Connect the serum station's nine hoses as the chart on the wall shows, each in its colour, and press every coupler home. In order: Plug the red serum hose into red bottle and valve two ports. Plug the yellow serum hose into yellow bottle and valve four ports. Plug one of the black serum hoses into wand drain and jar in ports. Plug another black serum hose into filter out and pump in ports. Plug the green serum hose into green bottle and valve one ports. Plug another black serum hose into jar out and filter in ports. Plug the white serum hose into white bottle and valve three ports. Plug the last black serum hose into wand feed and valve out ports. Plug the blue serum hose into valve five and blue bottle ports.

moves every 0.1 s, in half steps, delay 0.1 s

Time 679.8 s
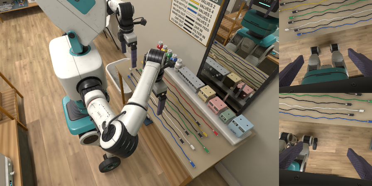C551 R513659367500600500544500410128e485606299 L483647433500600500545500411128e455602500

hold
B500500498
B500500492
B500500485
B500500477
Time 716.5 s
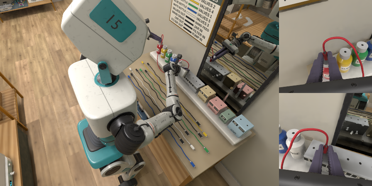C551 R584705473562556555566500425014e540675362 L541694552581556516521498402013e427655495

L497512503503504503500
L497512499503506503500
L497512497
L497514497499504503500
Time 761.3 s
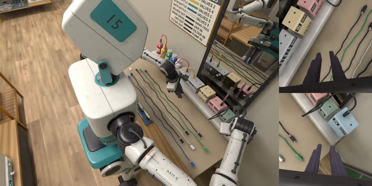C551 R614695342532591527592476470024e549641263 L562703416541591506464522409023e488656470

R450518505466482507500 L439508600517516532500e465474540
R454524521465480505497 L440508602517516532497
R462526533465480505500 L437506601517518532500
R468526539466482507500 L437506601516518530500
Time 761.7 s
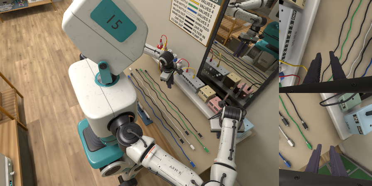C551 R603699343526596507596475490024e554640270 L548705437521597513447523418023e480650479

R471528540468482506500 L439508600518516529500
R473532541467482505500 L439510600519516531500e470472523
R475536538465482505500 L439508600519516531500e469460524
R476538536467482505500 L439508600518516529500e468458522
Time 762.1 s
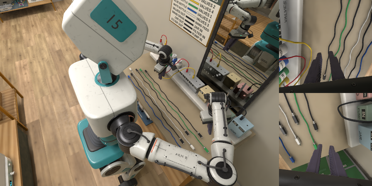C551 R596705351522597486597479510021e563640288 L534706459501597524432518429020e472646485

R477542535467480505500 L438512598518516529500e471466518
R480544532468480506500 L443522594516516530500
R483548526468482506500 L447542588516516530500
R486546523470484506500e500514584 L454556573517516526500
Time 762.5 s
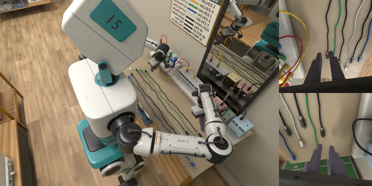C551 R591714359522591465595488528021e568643308 L521709481484591537420510440020e465640489

R488542518476486503500e496502571 L468558550515514520500
R494530513481488501500e495498556 L482552529510510515500
R497522508487492501500 L492540516507506512500
R497514503492494501500 L495526509505504507500
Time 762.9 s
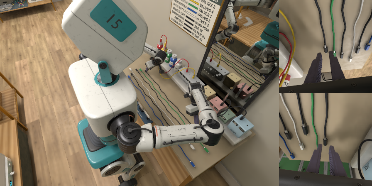C551 R589722363523584451592497539021e567645325 L514720492474584547414502449020e465645489

R498506501
hold
L500500500
hold
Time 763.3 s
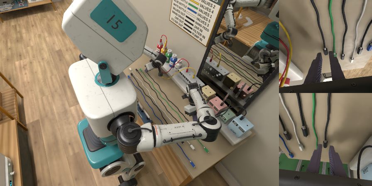C551 R589725363525581447591500542021e566646328 L513725493472581551413500451020e466646488

R503506497501496502500 L498508505
R506520489503486501500 L492520512498498501500
R506530483502484499500 L490528517498496501500
R504530483 L492528516
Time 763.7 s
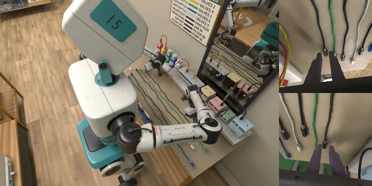C551 R589727362527582450588500548021e567647325 L512728495471582550413499450020e466647489

R504524488 L494524511
R501518493 L496516506
R501510497 L499510503
hold
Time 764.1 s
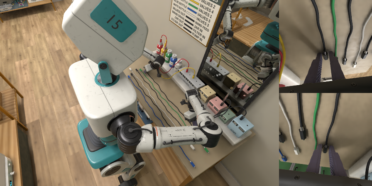C551 R590732360529582451587500550021e567649323 L510732497471582549414500449020e465650489

hold
R502502499500500500480 L500504500500500500480
hold
hold
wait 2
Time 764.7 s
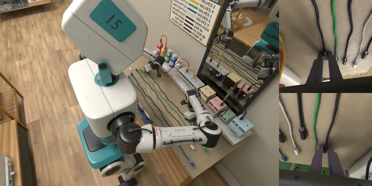C551 R590732359528582451587500549014e567649323 L511732497471582550414500449014e465650489

hold
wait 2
R504480505 L503480497
R506456509502500499500 L507454491499500498500
R506446510513506499500 L514426481495494489500e490462508
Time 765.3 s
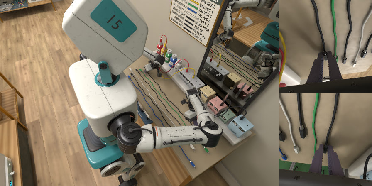C551 R591729360529582451587499550014e567648323 L511729497471582549414500450013e465649489

R507454508523514499500 L518414471490486480500e479456513
R509460507529518497500 L531414459488482475500
R511464506529520497500 L537426448487482473500
R514464507531520496500 L544442437487482473500
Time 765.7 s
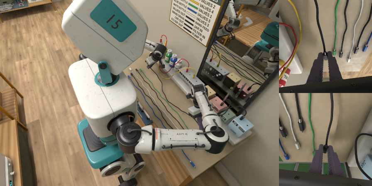C551 R592719362526589463591490539014e568643315 L517711490481589541420510441013e461641491

R514466507531518496500 L549458430486482471500
R516466507531518496500 L554474424486482471500e517494493
R518468508531518496500 L553484423486482471500e523496488
R520470507532518498500 L553486423484482472500e523498488
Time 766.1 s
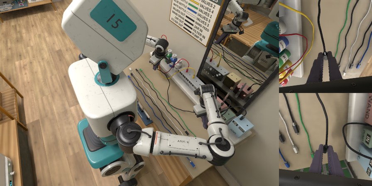C551 R596711363524595481595480522014e567640304 L527703474496595530432520429013e464638490

R522472506532518498500 L555486422486482471500
R526472507531518496500 L553484423486482471500
R526478505531520496500 L551488423486484471500
R528482506533520495500 L552486425486484471500
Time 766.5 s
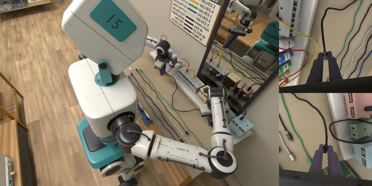C551 R601705365525597501597475503014e565639293 L539700457513597521448525418013e469639487

R530484505533518495500 L551486423486482471500
R530486505531518496500 L551486423486482471500
R531488507531518496500e492504480 L551488423486482471500e529506480
R531490507531518496500e483500464 L551488423486482471500
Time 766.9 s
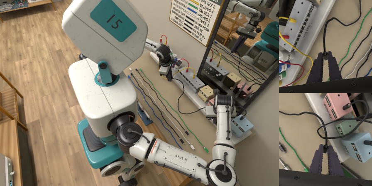C551 R607702366529594520595474483014e562641283 L550697440531594515465526410013e475641484

R531490507533518495500 L551486423486482471500
R529492508533518495500 L552486425485482469500
R528496510533518495500 L553488429487482468500
R527500513533518495500 L563494438486484471500
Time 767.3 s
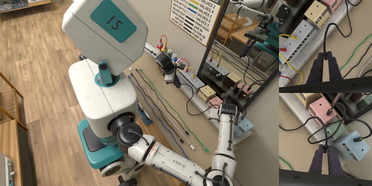C551 R614700368536586537591477464014e558642276 L562694424550586511484522404013e483643477

R527502513531520496500 L572498449486484471500
R525504514531520496500 L582502467486482471500
R521506515533518495500 L587506486488482470500e520526470
R521506515533518495500 L590510504487482468500e511528478
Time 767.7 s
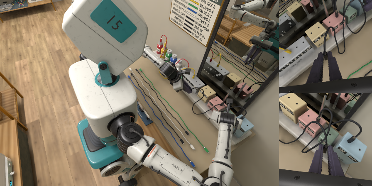C551 R620701371545574550583486447014e555645271 L578694414565575511501514401013e491649469

R521508515531518496500 L588512516487482468500
R523508519528518495500 L589514522489484472500
R527508524526516496500 L589512522489486474500
R536508535516510498500 L582508521493492483500
